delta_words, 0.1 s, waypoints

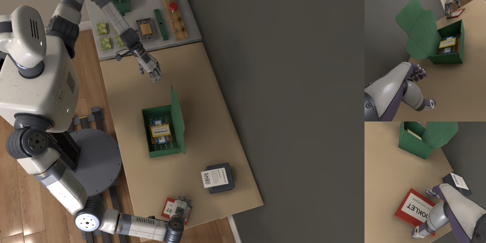R 86 1461 182, 1 100 2, 33 -2 94, 96, tips 15 -12 123, 21 106 124, 4 106 126, -13 107 121, -28 104 102. L -64 1359 817, 7 100 -6, -78 9 62, 65, tips 15 -7 124, 21 -87 125, 4 -87 125, -13 -87 122, -27 -88 110. Base. Camera 2268, 7 92 39, 100 -8 0

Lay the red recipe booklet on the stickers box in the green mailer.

R down 12 tipaway 0t500500501i500500500m500500500r500500500l500499501 L left 1 away 1 tipaway 0 open 1t500500500i500499500m500499500r500500500l500498500 B500500500
